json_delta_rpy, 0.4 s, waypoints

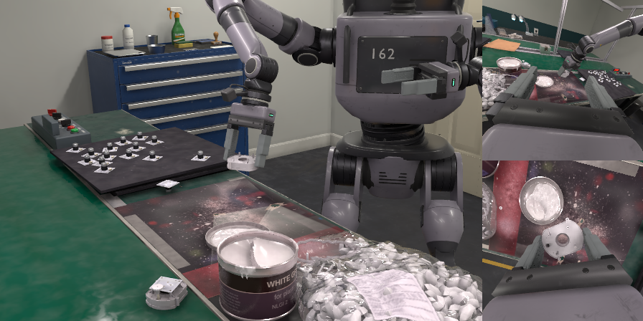R 494 -340 902, 34 -14 -93, -35 -94 1, 74. L 402 -12 1067, 41 -91 -5, -91 -41 7, 94. Camera 1697 -38 1311, -92 -24 -32, -24 97 -3

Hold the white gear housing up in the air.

{"right": {"position": {"x": -2.1, "y": 84.7, "z": 33.9}, "rotation": {"roll": 0.0, "pitch": 0.3, "yaw": 24.8}, "grip": 0.73}, "left": {"position": {"x": 62.2, "y": -56.7, "z": -98.2}, "rotation": {"roll": -2.4, "pitch": -4.1, "yaw": -17.7}}}
